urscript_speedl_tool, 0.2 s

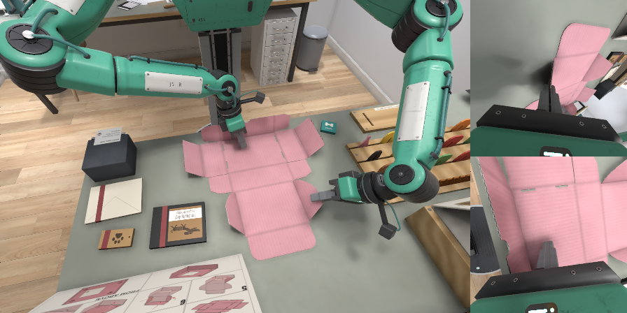R 16 557 463, 28 94 -19, 18 -25 -95, 0. L 205 539 260, -61 77 21, -80 -58 -17, 1. Base. Camera 579, -1 80 59, 100 2 0

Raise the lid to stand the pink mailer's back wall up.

speedl(in_tool([-0.013, -0.026, 0.047, 0.00, -0.01, -0.09]), a=5) # right
rq_move(255) # right
speedl(in_tool([0.000, 0.000, 0.000, 0.00, 0.00, 0.00]), a=5) # left
rq_move(254) # left
set_base([0.000, 0.000, 0.00])
